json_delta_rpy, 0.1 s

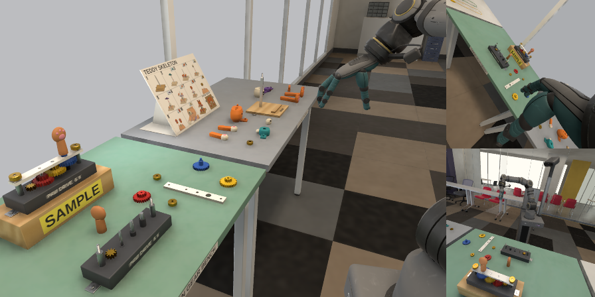R 183 -357 313, 1 0 -100, 100 0 1, 81, tips 13 -10 103, 18 89 104, 3 90 105. Base. Camera 318 388 548, 17 -88 -44, -98 -19 0

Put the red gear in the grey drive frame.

{"arm": {"position": {"x": 1.2, "y": 0.3, "z": -0.1}}, "base": {"forward": 19.0, "left": 0.0, "turn_left": -1.3}}
